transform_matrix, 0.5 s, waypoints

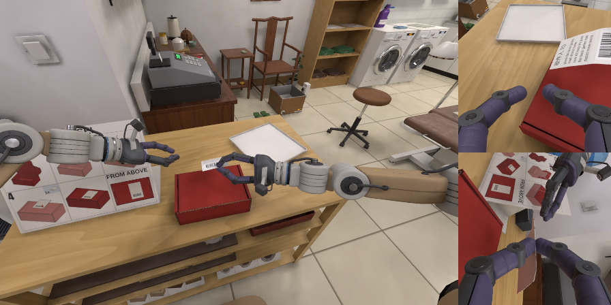R 441 -94 203, 52 84 -15, 31 -2 95, 0, tips 0 -5 145, 0 6 146. L 532 36 204, 31 -76 -56, -92 -38 0, 16, tips 0 16 146, 0 -16 147. Base. Camera 102 -23 582, 70 -20 -68, -27 -96 0
right matrix: -0.797 0.312 0.518 0.441 0.540 -0.017 0.841 -0.094 0.271 0.950 -0.155 0.203; gripper: 0.000; thumb: 0.000 -0.005 0.145; index: 0.000 0.006 0.146
left matrix: 0.215 -0.925 0.313 0.532 -0.521 -0.380 -0.764 0.036 0.826 0.001 -0.563 0.204; gripper: 0.016; thumb: 0.000 0.016 0.146; index: 0.000 -0.016 0.147
base: 0.000 0.000 0.000

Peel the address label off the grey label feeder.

right matrix: -0.790 0.311 0.529 0.439 0.550 -0.022 0.835 -0.094 0.271 0.950 -0.154 0.169; thumb: 0.000 0.005 0.139; index: 0.000 -0.011 0.137
left matrix: 0.147 -0.969 0.199 0.513 -0.556 -0.248 -0.794 0.005 0.818 0.006 -0.575 0.154; gripper: 0.014; thumb: 0.000 0.017 0.145; index: 0.000 -0.015 0.147
base: 0.000 0.000 -0.001
